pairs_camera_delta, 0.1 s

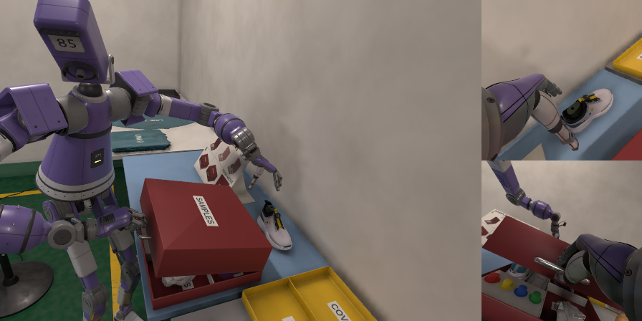R -327 209 959, 46 46 76, 73 -68 -3, 5, tips 15 36 125, 24 57 125, 7 57 125, -10 40 66. L 96 109 1199, -9 94 32, -98 -3 -20, 96, tips 15 13 123, 21 -101 126, 4 -106 125, -13 -107 122. Base. Camera 806, 10 -89 -44

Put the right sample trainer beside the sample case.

R: position x=+0 y=-1 z=+0 rotation rx=+0.1 ry=+0.0 rz=+0.0 grip=-4 thumb thumb_x=+1 thumb_y=+4 thumb_z=-1 index index_x=+0 index_y=+0 index_z=+0 ring ring_x=+0 ring_y=+0 ring_z=+0 | L: position x=+35 y=+39 z=-12 rotation rx=+0.6 ry=-7.0 rz=-3.9 thumb thumb_x=+0 thumb_y=-1 thumb_z=+0 index index_x=+0 index_y=-4 index_z=-1 middle middle_x=+0 middle_y=+0 middle_z=+0 ring ring_x=+0 ring_y=+0 ring_z=+0 | base forward=+0 left=+0 turn_left=+0.0
